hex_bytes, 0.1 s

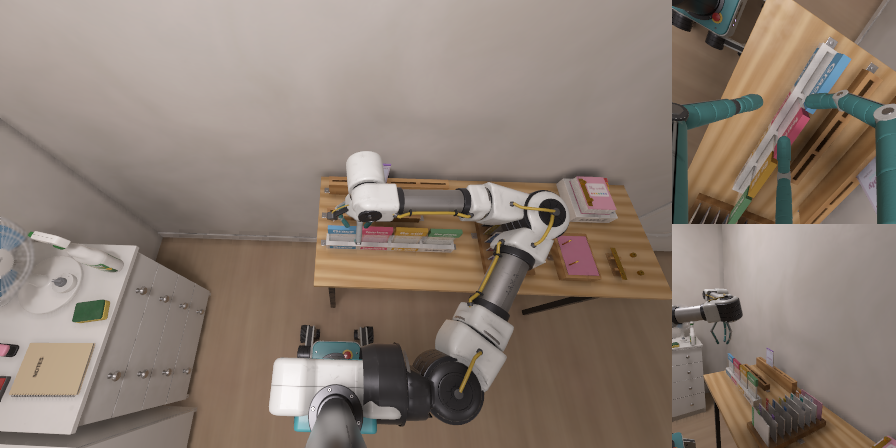R 59 800 355, 0 100 0, 3 0 100, 50, tips 0 -31 199, 27 16 199, -27 15 200. Base. Camera 1064, 0 91 43, 100 0 0

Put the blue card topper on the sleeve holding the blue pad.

done
